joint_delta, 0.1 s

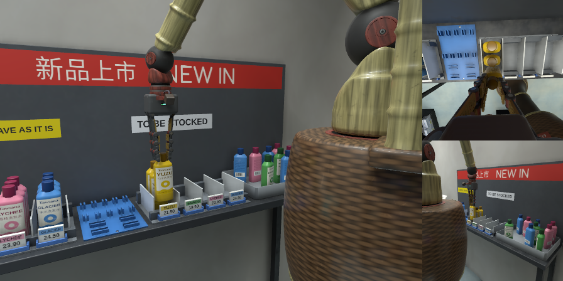R joints -7 19 37 89 0 35 32, 583 71 193, 0 0 -100, -42 -91 0, 25. Torso joints 417. Base. Camera -35 662 368, 58 -80 -16, -81 -59 0

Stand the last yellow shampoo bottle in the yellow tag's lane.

R501511503494500493499494 B500500500
